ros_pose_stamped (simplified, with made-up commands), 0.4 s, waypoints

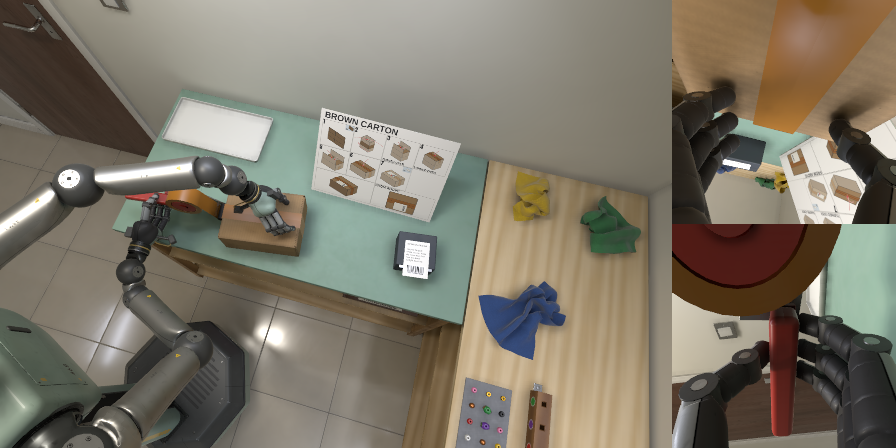R 514 265 112, 86 50 -4, -5 0 -100, 16, tips 0 -18 144, 23 18 147, 0 16 146, -23 14 146. L 727 -85 127, 25 -42 -87, 73 67 -11, 78, tips 0 48 145, 23 -47 146, 0 -47 147, -23 -47 147. Base. Camera 492 -481 1224, 27 22 -94, 63 -77 0
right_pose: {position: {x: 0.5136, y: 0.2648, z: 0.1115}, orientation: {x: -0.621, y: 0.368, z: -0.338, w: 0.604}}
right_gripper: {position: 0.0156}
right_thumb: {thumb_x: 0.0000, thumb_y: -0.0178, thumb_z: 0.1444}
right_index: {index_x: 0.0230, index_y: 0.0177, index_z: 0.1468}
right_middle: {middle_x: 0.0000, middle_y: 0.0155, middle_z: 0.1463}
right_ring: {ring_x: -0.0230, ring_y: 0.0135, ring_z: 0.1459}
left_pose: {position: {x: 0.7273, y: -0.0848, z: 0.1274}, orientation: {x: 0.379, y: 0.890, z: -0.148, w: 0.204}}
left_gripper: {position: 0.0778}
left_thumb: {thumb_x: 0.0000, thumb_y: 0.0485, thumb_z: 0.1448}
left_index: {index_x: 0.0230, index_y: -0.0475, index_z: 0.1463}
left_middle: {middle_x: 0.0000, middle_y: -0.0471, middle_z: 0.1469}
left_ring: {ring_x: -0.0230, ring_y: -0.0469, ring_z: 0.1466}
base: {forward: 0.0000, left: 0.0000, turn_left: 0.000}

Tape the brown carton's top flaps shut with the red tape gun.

right_pose: {position: {x: 0.5085, y: 0.2746, z: 0.1910}, orientation: {x: -0.523, y: 0.496, z: -0.182, w: 0.668}}
right_gripper: {position: 0.0010}
right_thumb: {thumb_x: 0.0000, thumb_y: 0.0126, thumb_z: 0.1282}
right_index: {index_x: 0.0230, index_y: -0.0032, index_z: 0.1378}
right_middle: {middle_x: 0.0000, middle_y: -0.0031, middle_z: 0.1384}
right_ring: {ring_x: -0.0230, ring_y: -0.0022, ring_z: 0.1391}
left_pose: {position: {x: 0.7266, y: -0.0833, z: 0.1197}, orientation: {x: 0.378, y: 0.891, z: -0.150, w: 0.199}}
left_gripper: {position: 0.0802}
left_thumb: {thumb_x: 0.0000, thumb_y: 0.0499, thumb_z: 0.1451}
left_index: {index_x: 0.0230, index_y: -0.0447, index_z: 0.1465}
left_middle: {middle_x: 0.0000, middle_y: -0.0467, middle_z: 0.1469}
left_ring: {ring_x: -0.0230, ring_y: -0.0466, ring_z: 0.1466}
